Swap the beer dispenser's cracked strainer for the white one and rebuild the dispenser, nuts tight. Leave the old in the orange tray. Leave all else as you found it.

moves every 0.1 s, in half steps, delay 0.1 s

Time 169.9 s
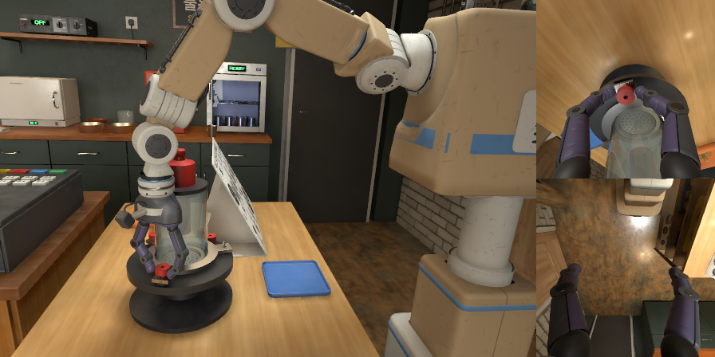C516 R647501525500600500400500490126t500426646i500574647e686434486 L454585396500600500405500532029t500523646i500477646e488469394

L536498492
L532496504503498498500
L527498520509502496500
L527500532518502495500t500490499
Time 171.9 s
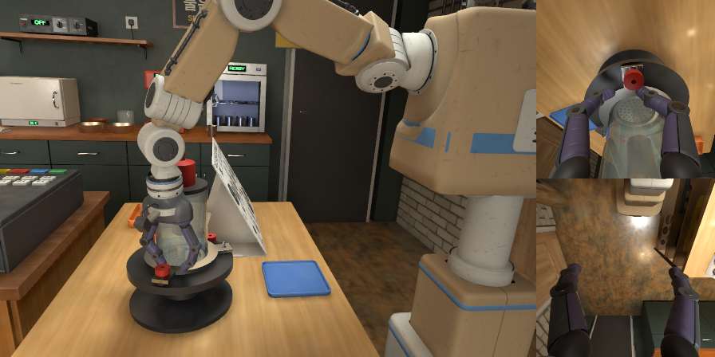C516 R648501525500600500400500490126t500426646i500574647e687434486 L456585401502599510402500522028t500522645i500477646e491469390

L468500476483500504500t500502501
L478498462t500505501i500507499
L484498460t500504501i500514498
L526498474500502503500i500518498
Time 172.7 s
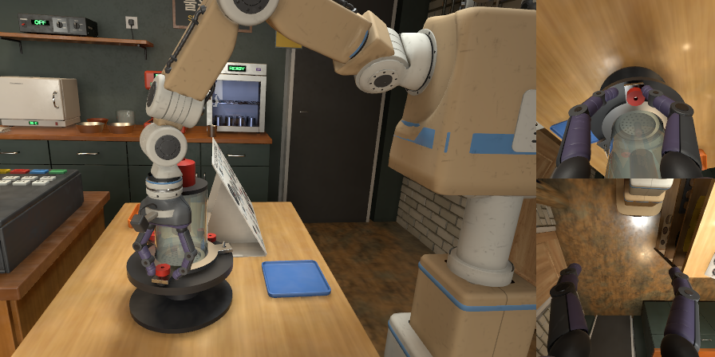C516 R647501525500600500400500490126t500426646i500574647e686434486 L458585395499600502402499521036t500534647i500482646e490467391

L523498533521502492500t500487498
L477498516509500496500t500485498
L428498499491500501500t500489497
L435498484482500503500t500496499
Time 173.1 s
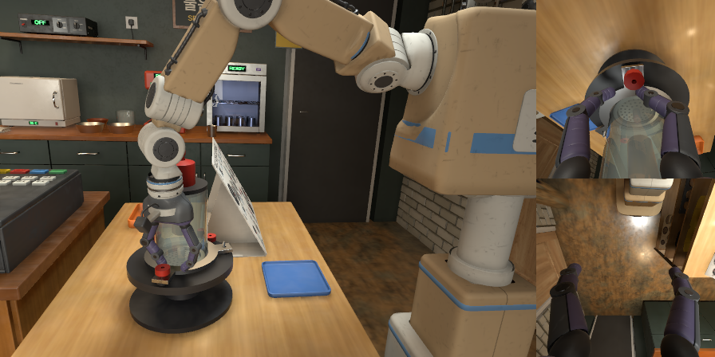C516 R648501525500600500400500490126t500426646i500574647e687434486 L456585401502599510402500522028t500521646i500477646e490469391

L466498475483500504500t500503500
L478496462489500505500t500505501i500507499
L483498458i500514498
L528500478t500502501i500517497
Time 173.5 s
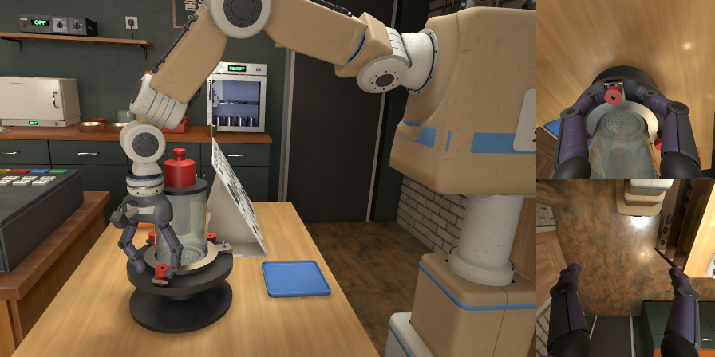C516 R648501525500600500400500490126t500426646i500574647e686434486 L449585396501600500402501522041t500523645i500465648e487471396

L575498499i500516497e526470467
L571494514503500500500i500508498
L537494525509500499500i500499500
L529498534518500495500t500492498i500495501
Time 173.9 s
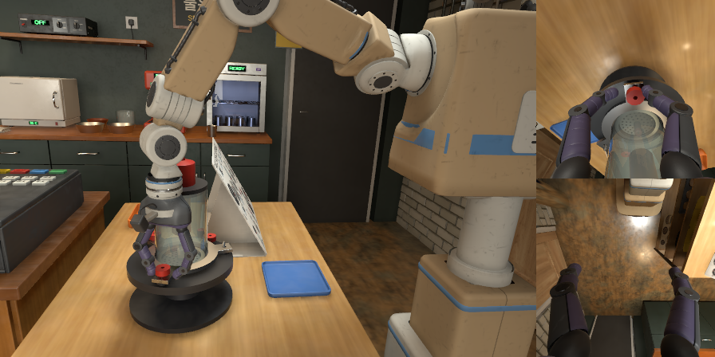C516 R647501525500600500400500490126t500426646i500574647e686434486 L458585396499600502402499522035t500534648i500482645e491467391

L529498531524500493500t500487497
L523496516518502495500t500486497
Lt500489498
L502498499502500499500t500498500
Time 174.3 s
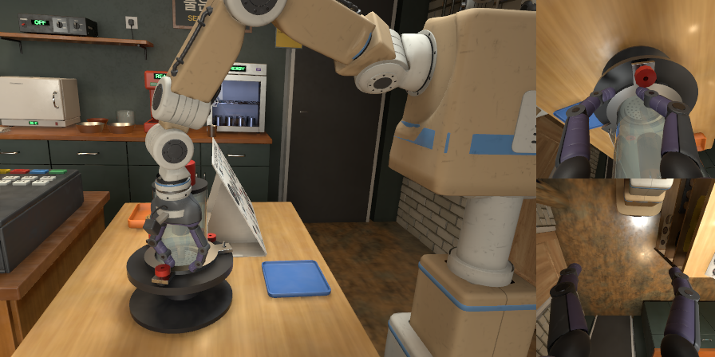C516 R648501525500600500400500490126t500426646i500574647e686434486 L462585401503599514403500522028t500522645i500477646e493468388

Lt500503501
L493498500
L454496498491500501500
L419498493482500503500
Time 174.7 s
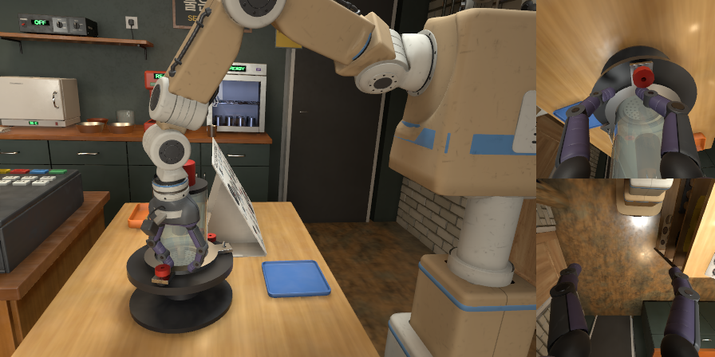C516 R647501525500600500400500490126t500426646i500574647e686434486 L460586401503599514402500522029t500523646i500477646e492468388

L435498484481500504500t500501500
L472498473483500504500
L479498459487500506500i500509499
L482498457i500515498
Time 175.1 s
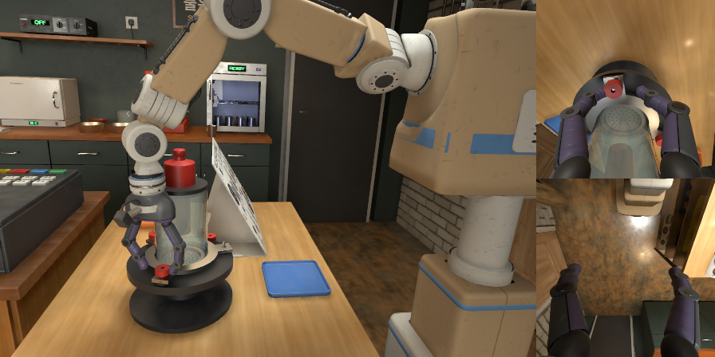C516 R648501526500600500400500490126t500426646i500574647e686434486 L450585398502600501402502522044t500524646i500464648e487472396

L527498476i500518497
L575498496501500502500i500517497
L569494515503500500500i500507499
L538494527509500499500i500498500
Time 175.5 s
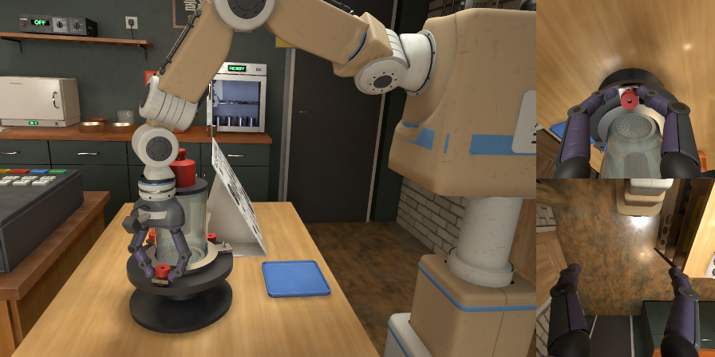C516 R647501525500600500400500490126t500426646i500574647e686434486 L456586394500600500402500522029t500527647i500481646e489469393

L528498537520500493500t500493499i500495501
L522498531523500491500t500488498i500495501
L475496513508500497500t500487498
L428496499491500501500t500490497
